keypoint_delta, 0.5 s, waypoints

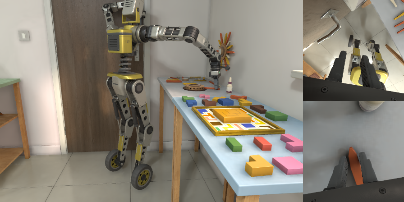R 465 291 1487, 11 99 -5, -45 0 -89, 24. L -110 -155 2034, 0 100 0, 71 0 -70, 28. Base. Camera 1145, 0 26 97, 100 0 0

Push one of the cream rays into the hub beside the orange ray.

R486473550498501511494501495 L500500500
